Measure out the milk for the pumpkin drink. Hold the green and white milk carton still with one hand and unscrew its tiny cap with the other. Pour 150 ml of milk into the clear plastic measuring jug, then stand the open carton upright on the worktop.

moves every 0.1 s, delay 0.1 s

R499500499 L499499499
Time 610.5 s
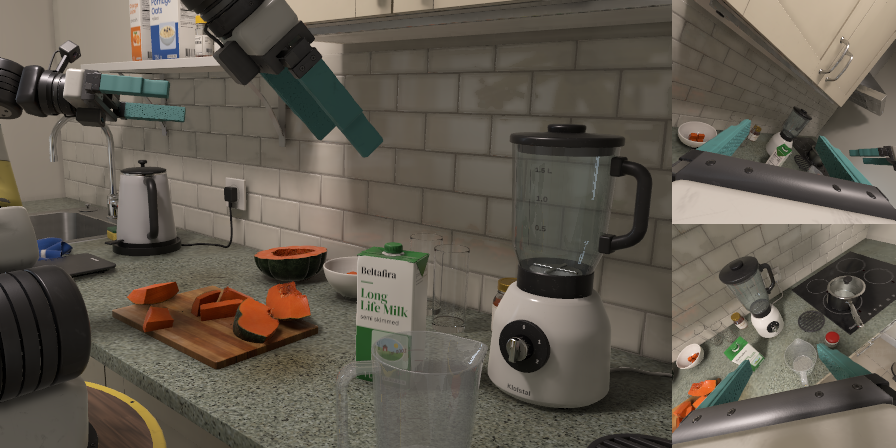C511 R504512411562573529536506407110e385474432 L438504503600507501503467406110e345465426

L500500499
L502501500501501500500
L507503502501502501500
L512506504502503501500
L518509505503504502500e500495527
L523512506504505503500e501495533
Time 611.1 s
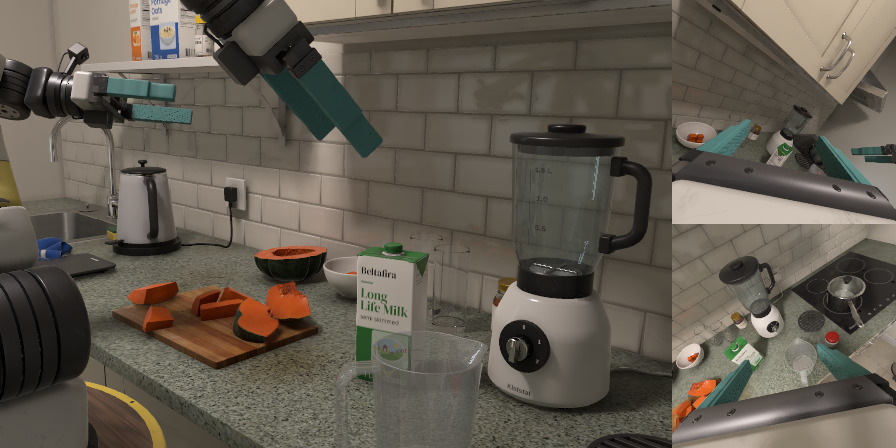C511 R504512411562573529536506407110e385474432 L443507505600509498500470405110e345463434

L528516505504506503500e507494539
L533521504505507503500e512495543
L538525501506508504500e517496546
L543528497506508504500e522498547
L546532493507509504500
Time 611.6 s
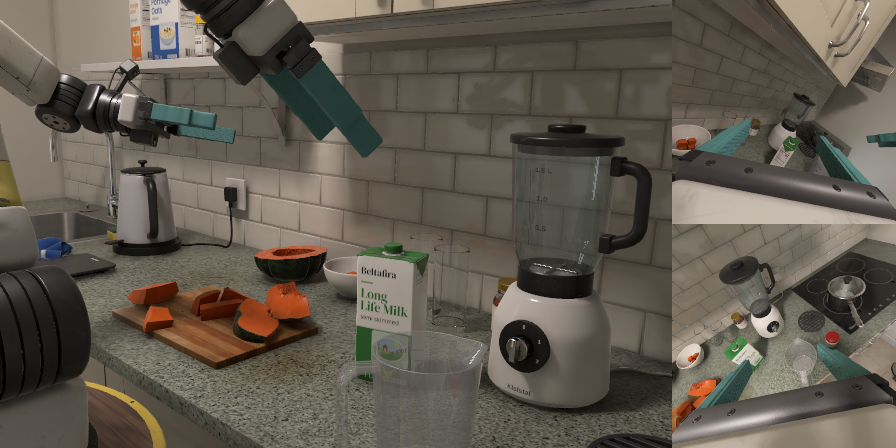C511 R504512411562573529536506407110e385474432 L461518508598516485489478403110e353461458

L547535488508510505500
L546538483508510505500
L545540478507511504500
L542540475507511504500e542510531
L539538473507510504500e542511523
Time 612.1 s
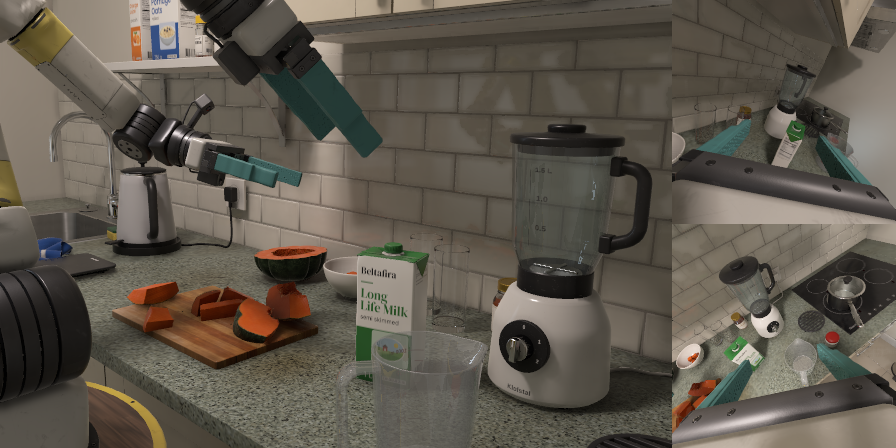C511 R504512411562573529536506407110e385474432 L487539499591527469470490405110e374465480

L534536471507509503500e539511518
L527533474506508503500e535511514
L521528477505507502500
L516522480504505502500
L511515486503503501500
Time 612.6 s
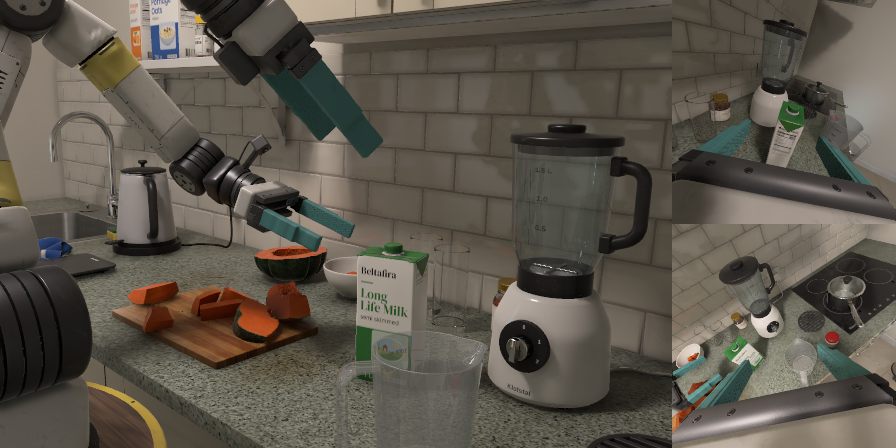C511 R504512411562573529536506407110e385474432 L503557486583536458456498410110e391471487

L505508491502502500500
hold
hold
hold
hold
hold
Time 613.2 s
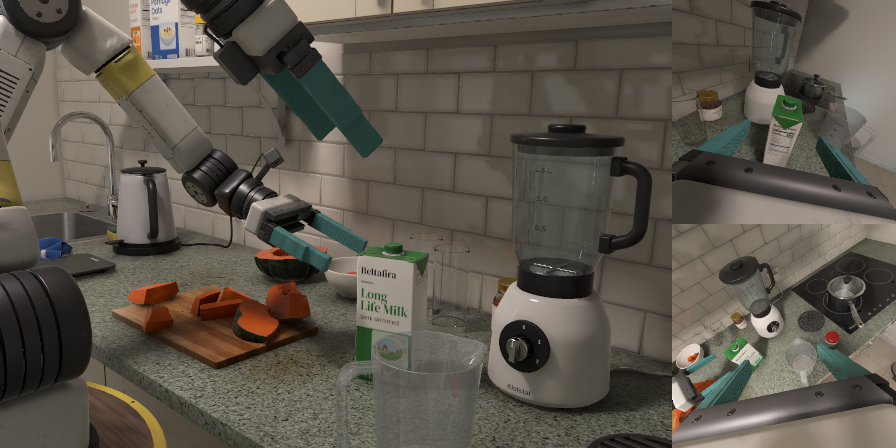C511 R504512411562573529536506407110e385474432 L505560483582537457454500411110e393471487

L499499499
hold
L499499499
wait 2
R500499499500500500494 L506510495500500500494
L514522491
L522531487
L526533485
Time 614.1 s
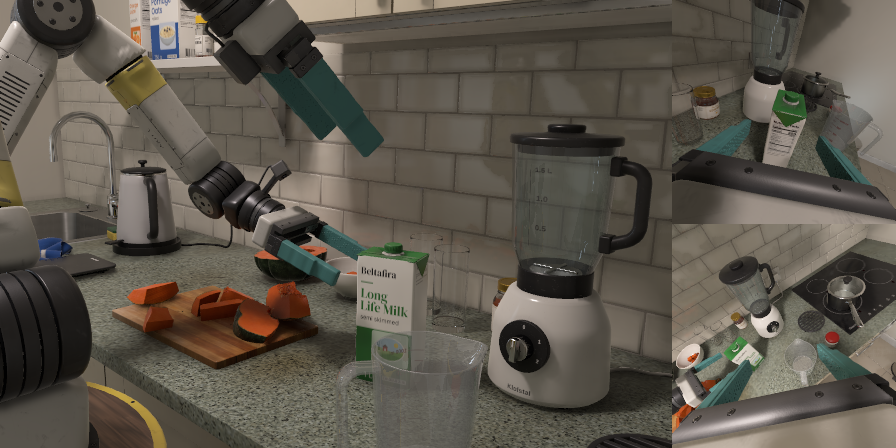C511 R504512411562573529536506407110e386474432 L511568479582537457453500411104e401476491

L526530485500500500494
R498500499500500500494 L523524487
L519517489501500500494
R499499499500500500494 L514511492
L507505495500499500494
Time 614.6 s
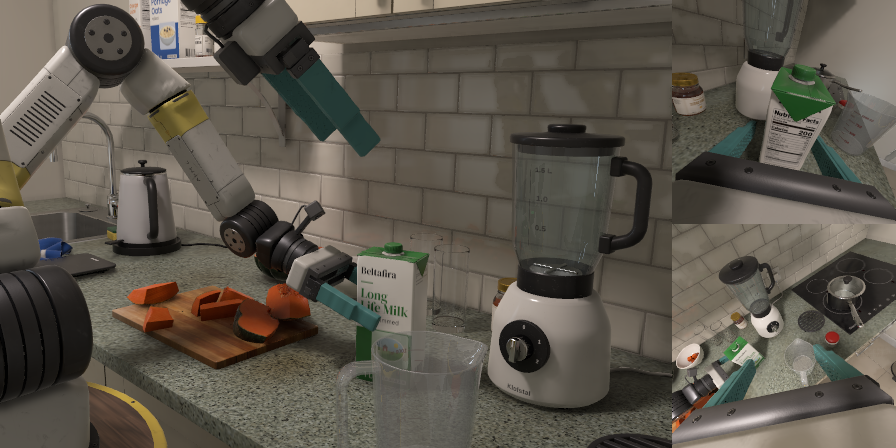C511 R504512411562573529536506407092e385474432 L523581473582538457453500412092e415485493

R499500499500500500494
L499499499500500500494
R499499499500500500494
L499500500500500500494
R499500499500500500494
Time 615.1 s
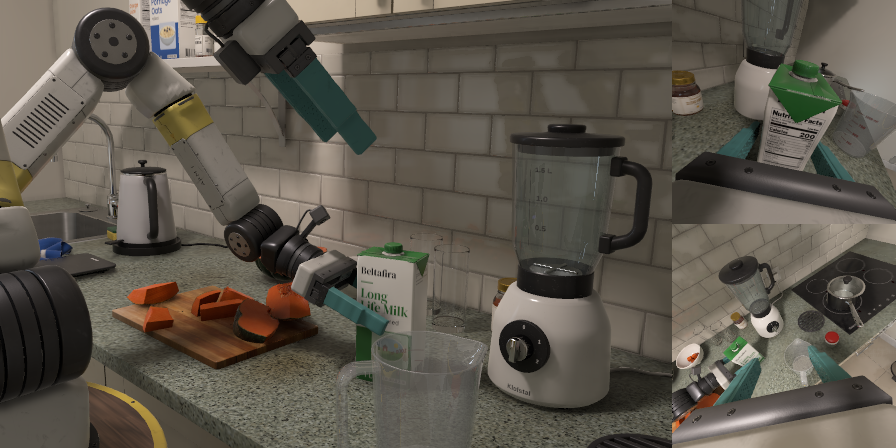C511 R504512410561573529536506407080e385474432 L524581473582538457453500412074e416485493

L499499500500500500494
R499499499500500500494
R499499499 L499499499500500500494
R499500499501500500494
L499499499500500500494
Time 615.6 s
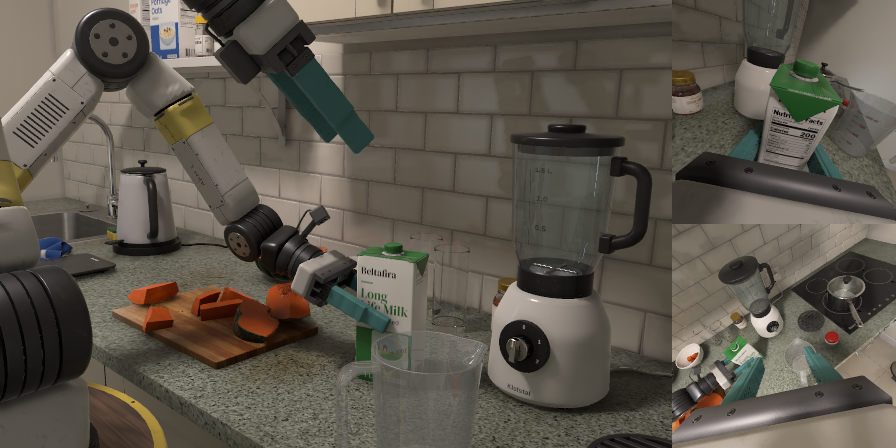C511 R504512410561573529536507407062e386474432 L524581473582538457453500411062e416485493

R499499499500500500494
L499499500500500500494
R499499499500500499494
L499499500500500500494
R500501501500500501496 L499498500
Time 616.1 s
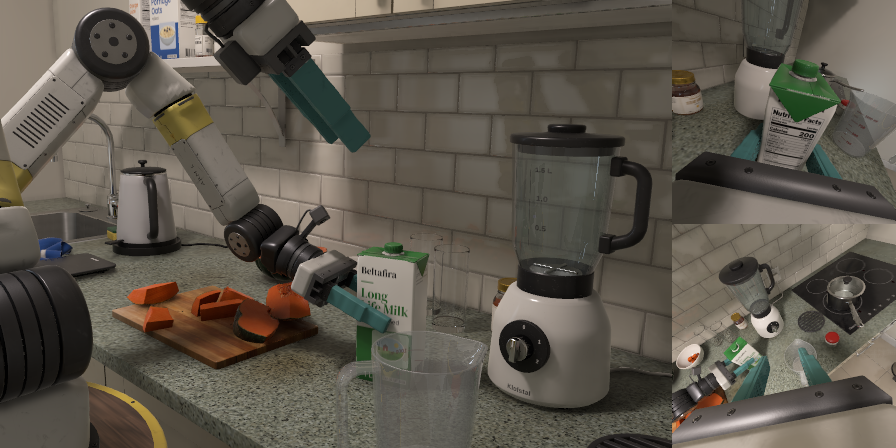C511 R504512410562573529536507407050e385474432 L524581473582538457453500412059e416485493

R506505508497497504500 L497491498
R512511516494495507500 L493484494
R516516523492493509500 L485483483
R518518528491492511500 L476488475
R515519531491491512500e534490499 L472493471
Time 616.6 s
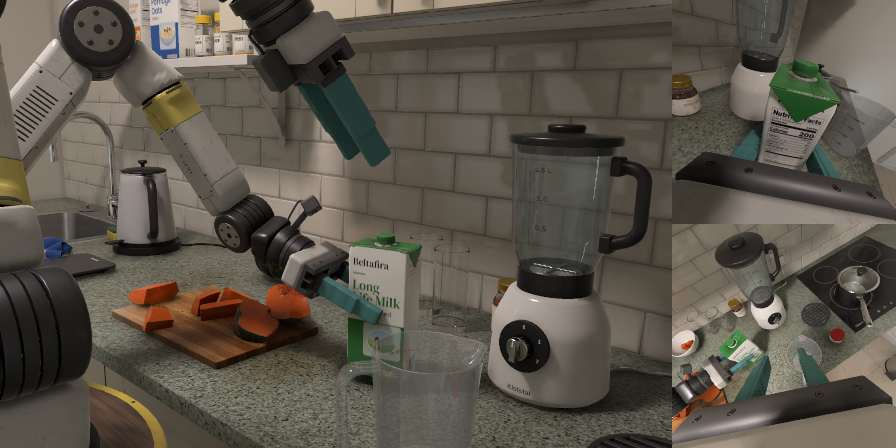C511 R511519420548584525545502411046e396470430 L518576467582538457454500411059e410479489

R511520531491491513500 L471496470
R505520531490491513500 L473498472
R500519530490490512500 L477498476
R493518531491490512500 L482498482
R486518531491491512500 L486499486
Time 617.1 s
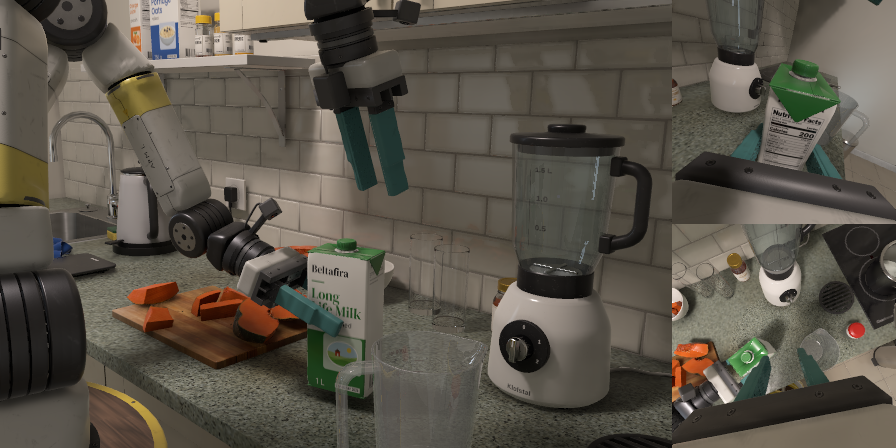C511 R514530438521597514560499420046e411467431 L505576454582538457454500411059e404474483

R480517529491491512500 L492498492
R475515527491492511500e508506516 L496498497500500499500
R474513523493493509500e502507517
R477510518495495507500
R486505508497497504500
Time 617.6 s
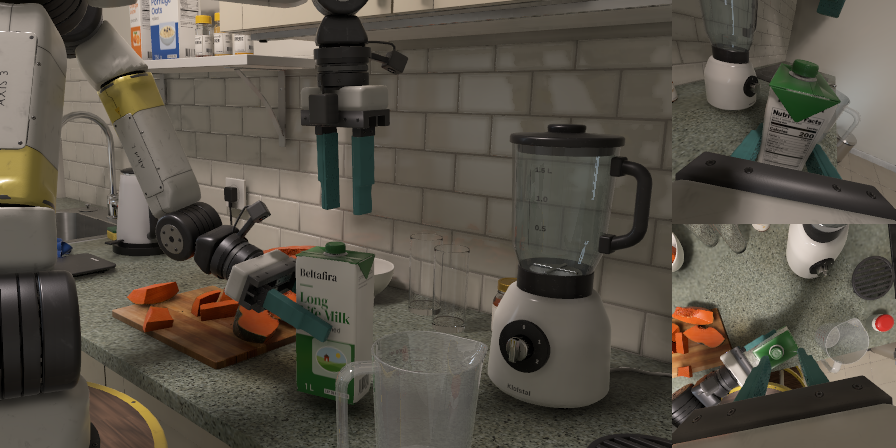C511 R502538452501600501571499429046e414470438 L503576452582538457454500411059e404474482

hold
R498499499
hold
hold
hold
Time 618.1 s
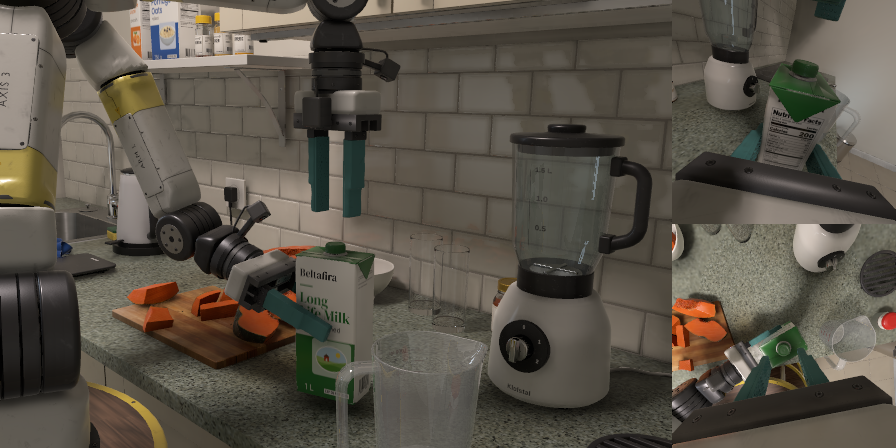C511 R501538452500600500571500430046e413470439 L503576452582538457454500411059e404474482

hold
R498499498
hold
R499499499
hold
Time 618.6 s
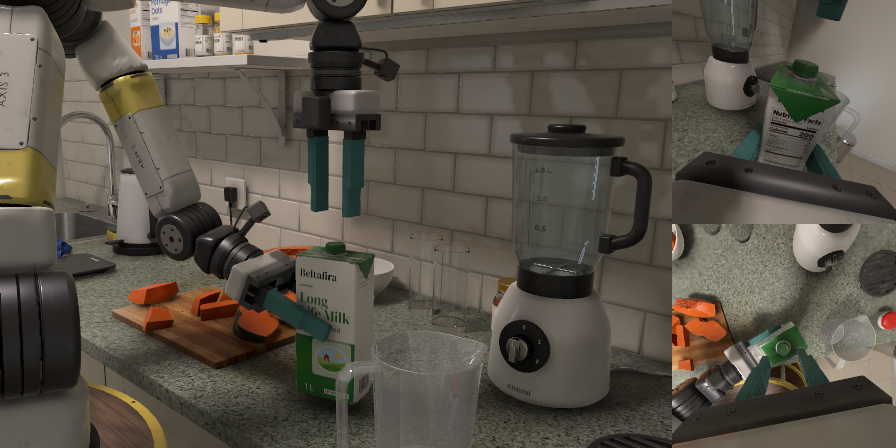C511 R501538452500600500571500430046e413470438 L503576452582538457454500411059e404474482

hold
R499509500
R499518500
R499521499
R499520500501500500492
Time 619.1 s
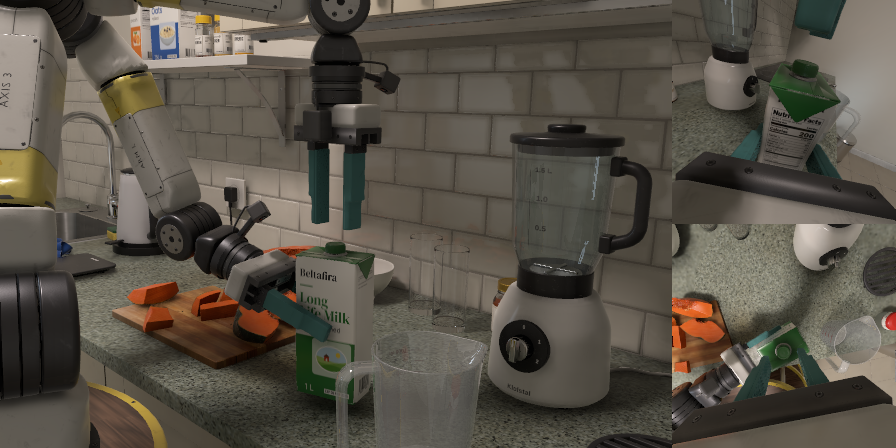C511 R501545452500600500571500430046e413471440 L503576452582538457454500411059e404474482

R499517500
R499512499
R499506499
hold
R499499500500500500492
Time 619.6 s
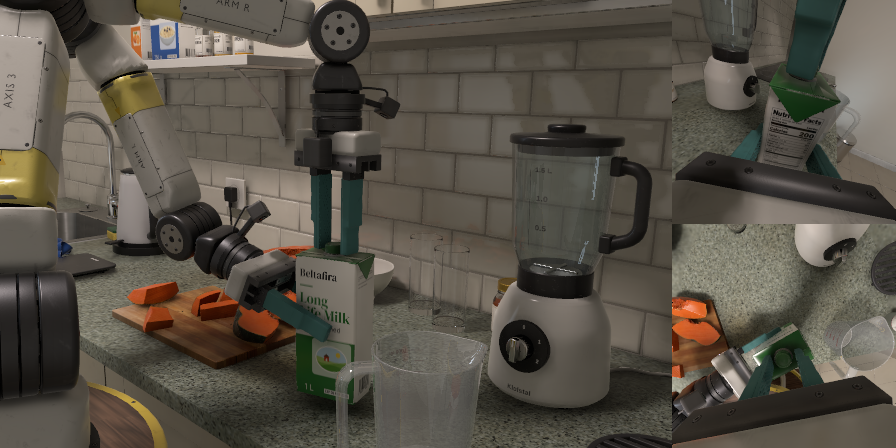C511 R501551452500600500571500430038e414471441 L503576452582538457454500411059e404474482

hold
R499499499500500500492
hold
R499499499500500500492
R499499499500497500500 L499497500499500499500
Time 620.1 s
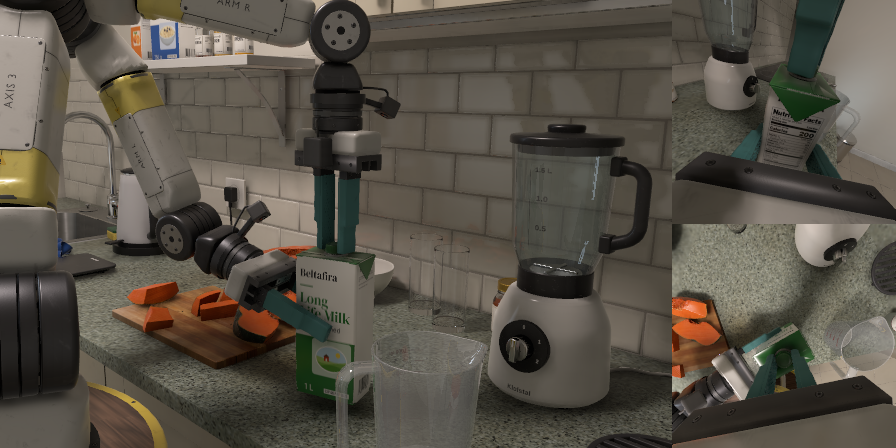C511 R501550452500600500571500430026e414471441 L503576452582538457454500411059e404474482

R499499499500478500500
R499499498500458500500
R499499498500448500500 L499498499
R499499499500446500500
R499499499500447500500
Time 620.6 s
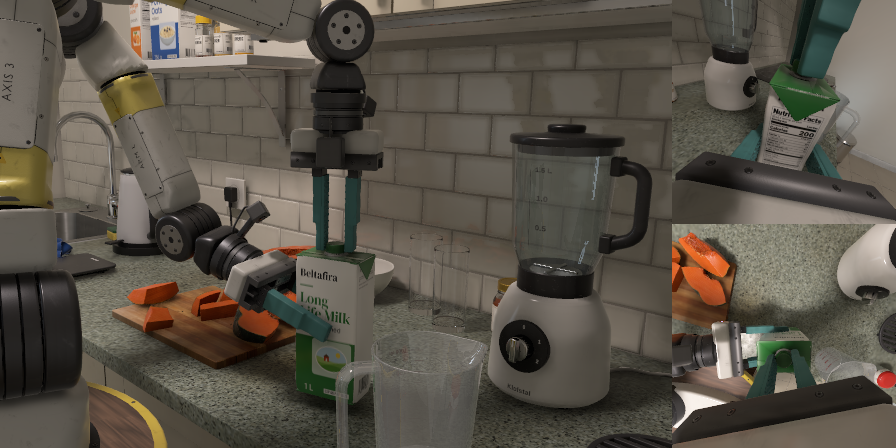C511 R501550452500600500600500496026e419464424 L503576451582537457454500411059e404474483

R498499499500447500500e523490457
R498499499500447500500e525493457
R498499499500448500500e526496460
R498499499500448500500
R498499499500447500500
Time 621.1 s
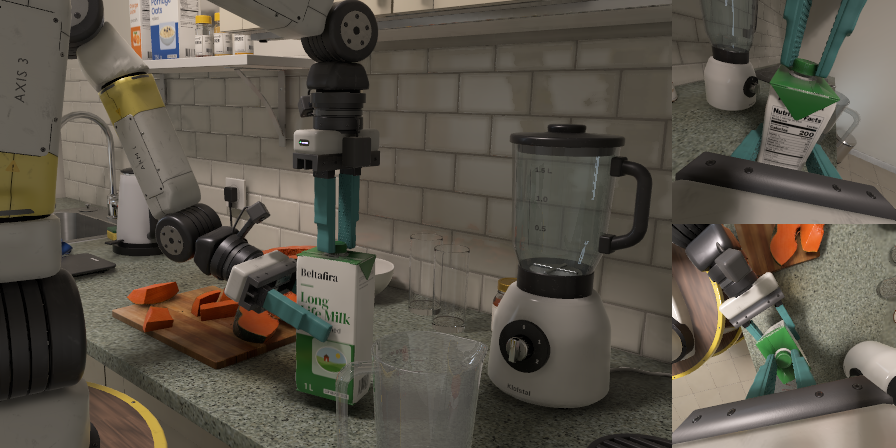C511 R501550453500600500557500582026e432461401 L503576452582537457454500411059e404474483

R498499499500447500500
R497499499500448500500
R497499498500448500500
R497499498500447500500
R497499498499447500500
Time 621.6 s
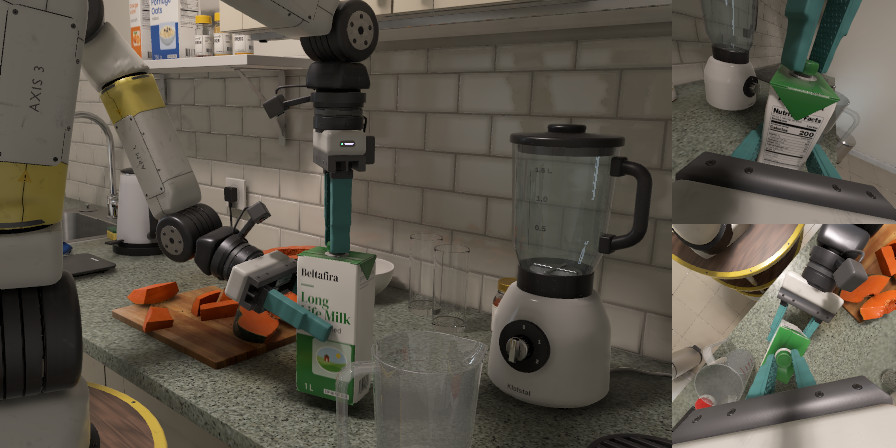C511 R501550452500600501461499592026e438461393 L503576451582537457454499411059e404474483

R497498499499447500500
R498499499499447500500
R498499499499447499500
R498499499499447499500
R498499499500447499500 L498498500501500500500
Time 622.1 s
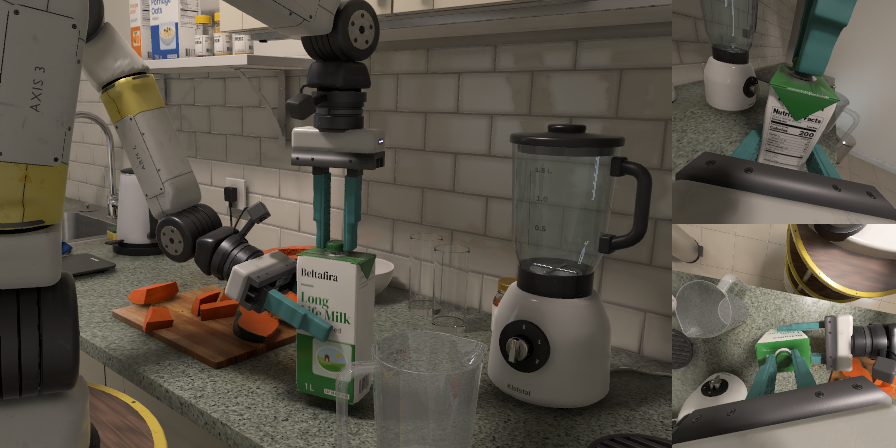C511 R501550452499600500401499516026e438461394 L503576451582537457454500411059e405474483

R498499499500447499500
R498499499500447499500
R499499499499447499500
R499498499500447499500
R498498499500447499500
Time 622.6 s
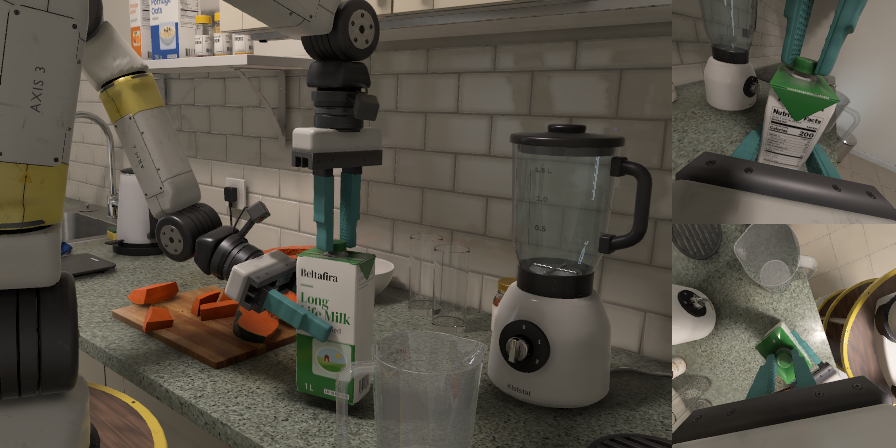C511 R501550452500600500433500425026e438461394 L503576452582538457454500411059e404474482

R498499499500451499500
R498498500500470500500
R498496500500489500500
R498494499
R498494499
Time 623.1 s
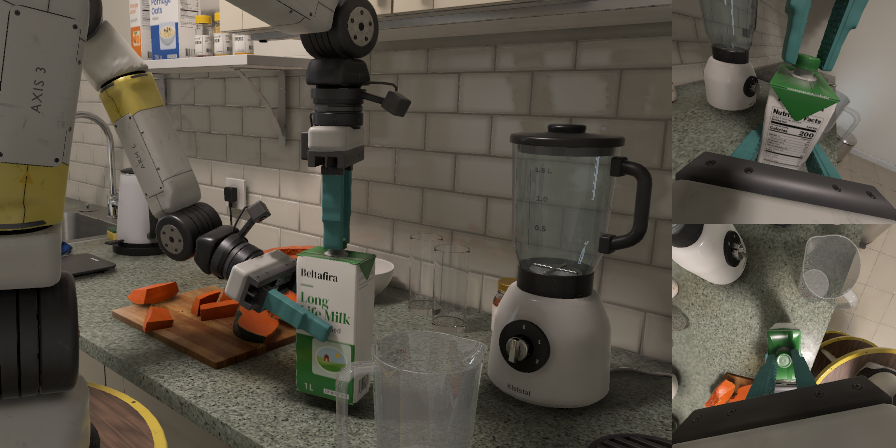C511 R501548452500600500475500403026e439462393 L503576452582538457454500411059e404474482

hold
hold
hold
hold
hold
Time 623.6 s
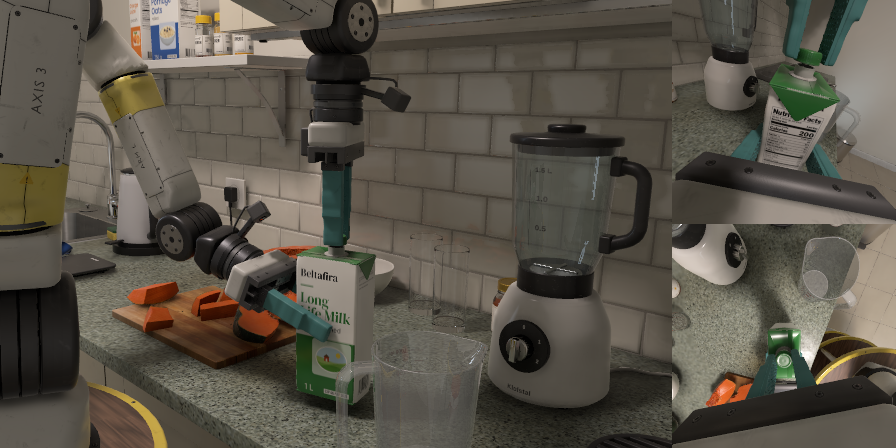C511 R501548453500600500475500403026e439462392 L503576452582538457454500411059e404474482

R497499499
hold
hold
hold
R504491494502500498500
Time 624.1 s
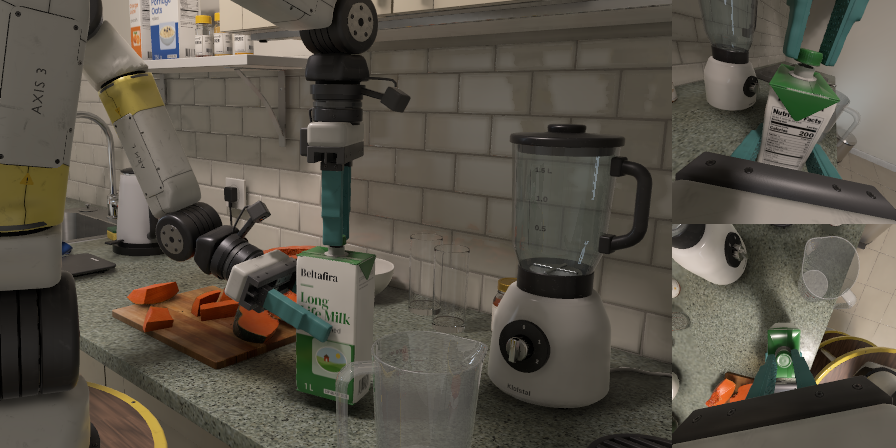C511 R501548452500600500475500403026e439462392 L503576452582538457454500411059e404474482

R513485489505500495500
R525491485511500494500
R534503485515500494500
R535516490517500497500
R533526496517500500500
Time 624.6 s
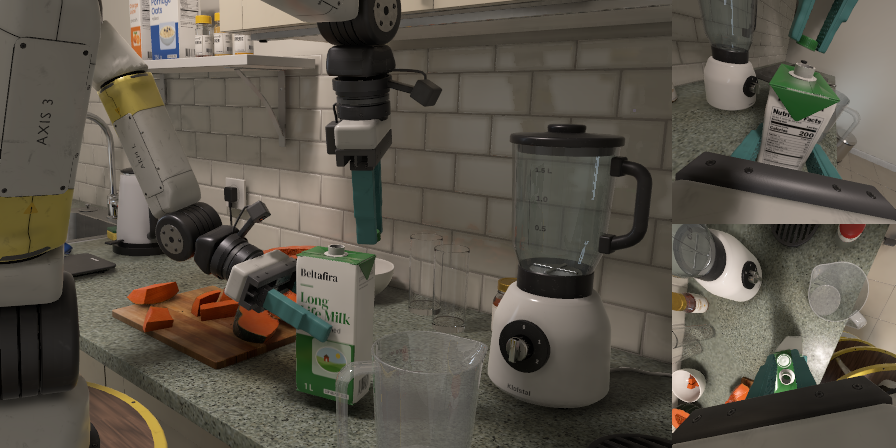C511 R516547446508597521476523406026e451469367 L503576451582538457454500411059e404474482

R532533501515499502500
R530539502511499503500
R526545504502499503500
R522548504494500502500
R517546505487500501500
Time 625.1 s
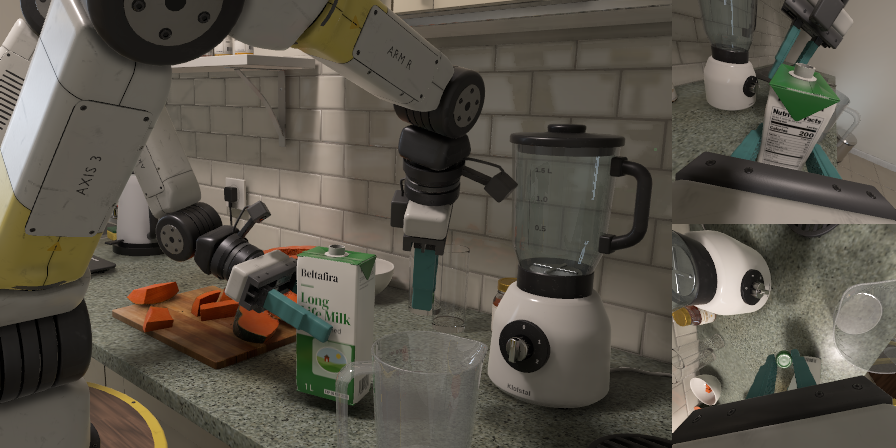C511 R532570447502595532475532409026e473481363 L503576451582538457454500411059e404474482

R513544504483500500500e540517534
R511545503482500500500
R510546502483500500500
R507541502487500500500
R503534501492500499500
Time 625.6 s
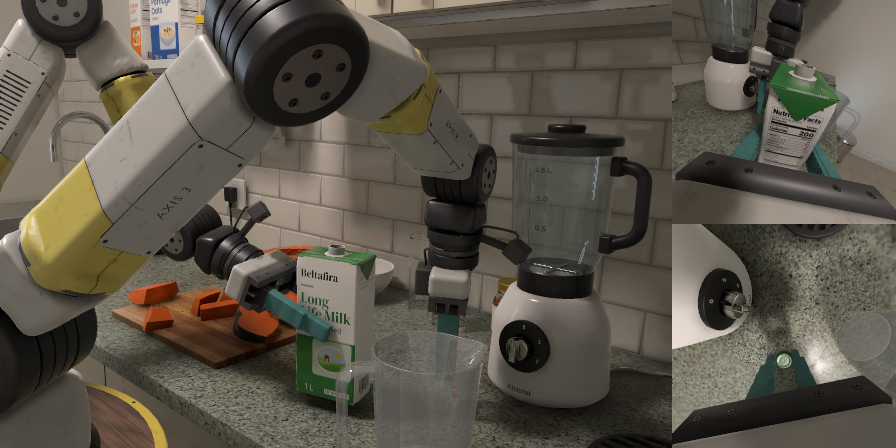C511 R539596449499600504475504403026e492492380 L503576452582538457454500411059e404474482

R501525500496500499500
R500517500
R499509500
hold
hold
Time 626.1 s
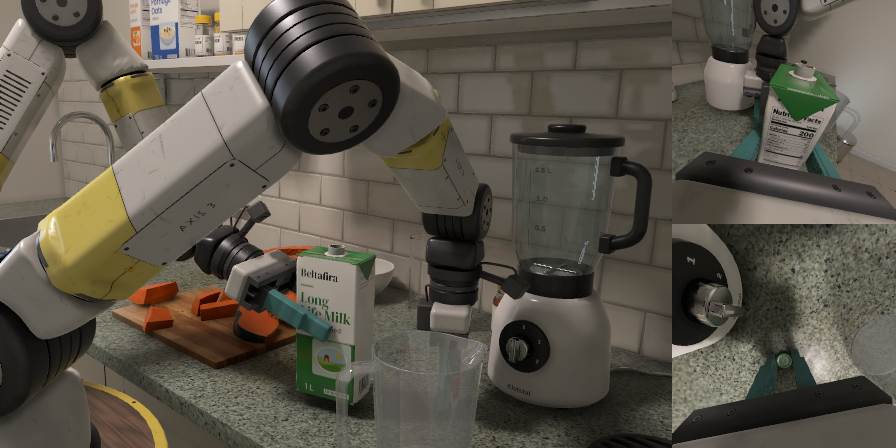C511 R539604449500600500475500403026e496496383 L503576451582538457454500411059e404474482

hold
hold
hold
R499498501
hold
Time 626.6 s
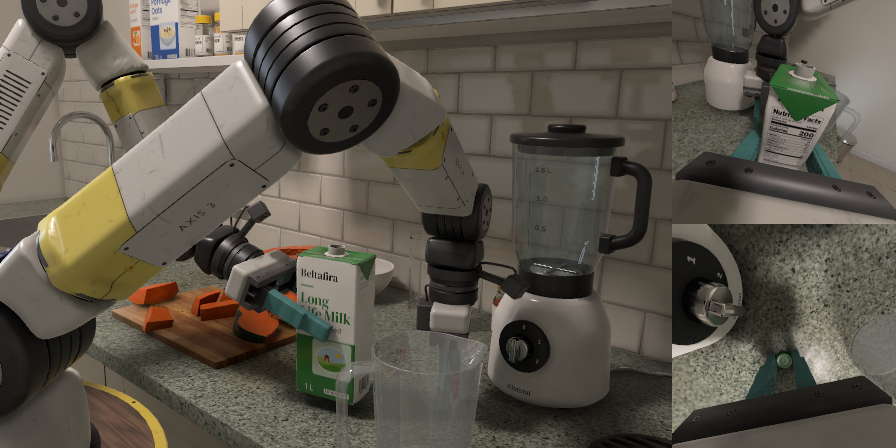C511 R539604449500600500475500403026e496496383 L503576452582538457454500411059e404474482

hold
hold
R499499500500500500511
hold
R498500500
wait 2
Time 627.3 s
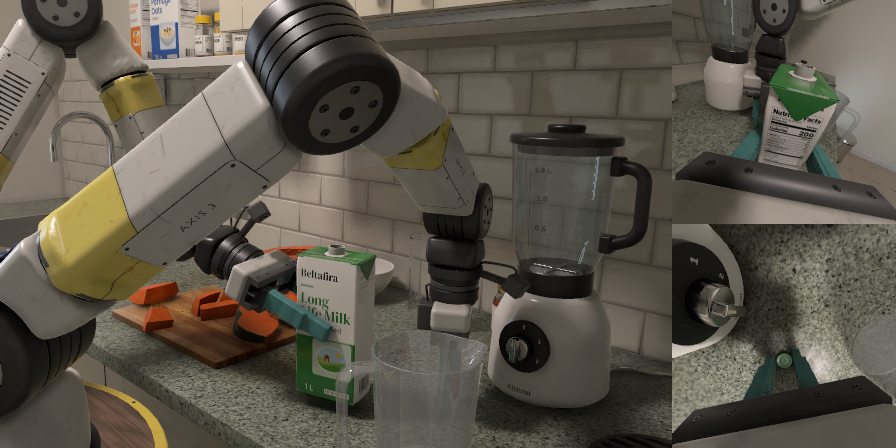C511 R539604449500600500475500403037e496496383 L503576451582538457454500411059e404474482

hold
R499492500500500500519 L496493496499501500500
R499479500 L491486490497503502500
R499466499500500499500 L485477483496506503500
R500456498e487486497 L481469476495509504500
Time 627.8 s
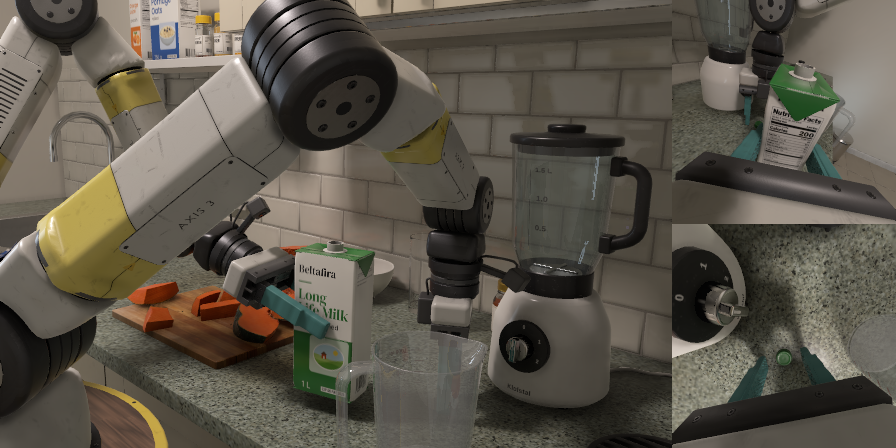C511 R539598449500600500475500403056e493492382 L501573448579539453451496413059e398471481

R504452494500500498500e485486495 L478465471494510505500
R511454489500500496500e483485494 L477462469494511506500
R519460482501500493500e482485491 L478463467493511507500
R527468475502500490500e482487488 L483467466491511508500
R533478470502500487514e483490486 L490475465490510509500
